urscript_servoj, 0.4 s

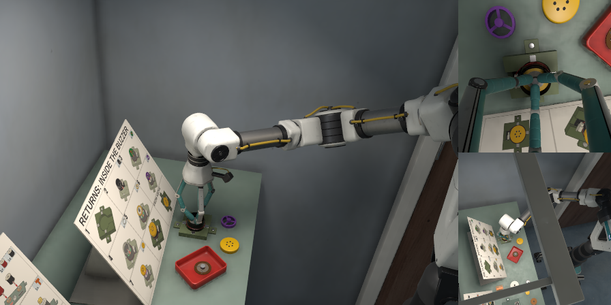R joints 51 28 -59 87 55 -96 -16, 618 -163 841, 0 0 -100, 45 89 0, 8, tips 0 -10 199, 10 6 199, -7 5 199. Torso joints 436. Base. Camera 307 753 1749, 20 -80 -57, -95 -30 8
servoj([0.8898, 0.4886, -1.0354, 1.5160, 0.9549, -1.6756, -0.2711])
rq_move(244)
set_thumb([0.000, -0.010, 0.199])
set_index([0.010, 0.006, 0.199])
set_middle([-0.007, 0.005, 0.199])
set_torso([0.436])
set_base([0.000, 0.000, 0.0000])

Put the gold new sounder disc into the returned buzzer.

servoj([0.8869, 0.4830, -1.0396, 1.5022, 0.9521, -1.6685, -0.2759])
rq_move(248)
set_thumb([0.001, 0.005, 0.193])
set_index([-0.010, -0.005, 0.190])
set_middle([0.009, -0.005, 0.192])
